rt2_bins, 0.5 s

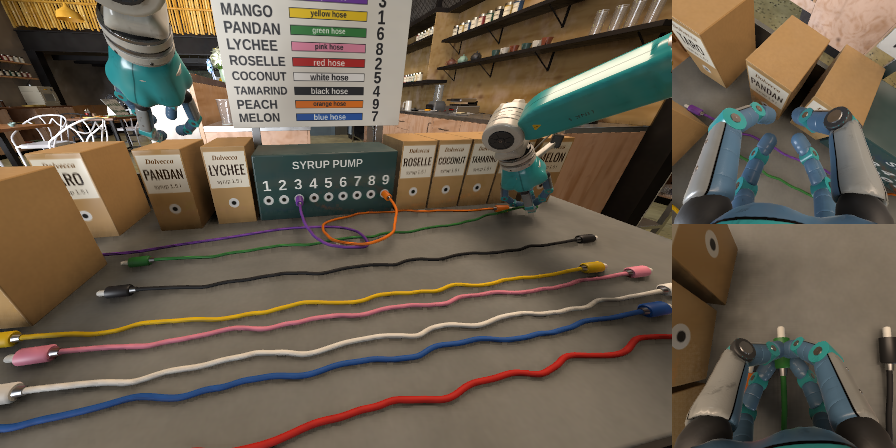R 491 -639 40, -7 -64 -77, -64 62 -46, 9, tips 0 -7 121, 6 0 121, 0 16 122, -20 0 122. L 629 75 220, 73 17 -66, 67 -38 64, 25, tips 0 19 123, 19 0 123, 0 -19 123, -20 0 124. Base. Head -20 27. Camera 163 -32 252, 83 -31 -46, -35 -94 0

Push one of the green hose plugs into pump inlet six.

0 128 128 148 128 128 128 255 128 131 125 123 128 123 128 123 125 133 128 125 128 128 128 128 128 128 204 128 128 128 128 128 128 128 128 128 128 128 128 128 128 128 128 128
